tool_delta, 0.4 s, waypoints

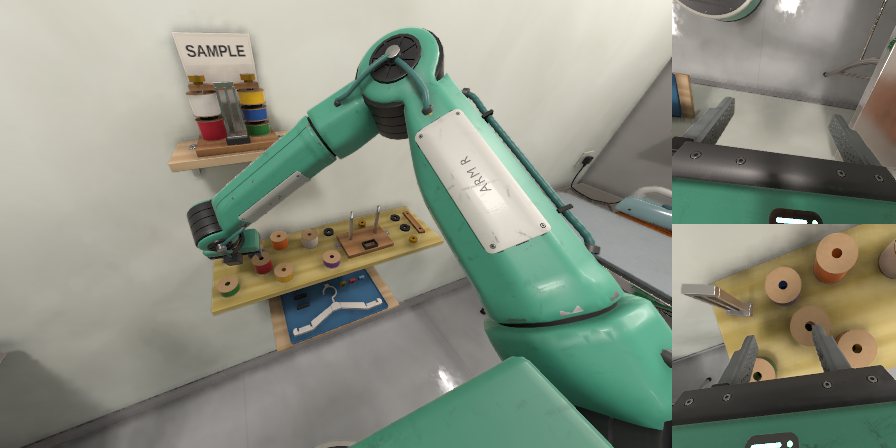R -240 434 415, -10 87 48, 98 0 20, 63. L -518 336 45, 0 100 0, -93 0 -36, 110. Base. Head -21 38. Camera 510, 0 62 78, 100 0 0

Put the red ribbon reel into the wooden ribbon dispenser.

R512513491501500498500 L500500500500500500500 B500500500 E500500
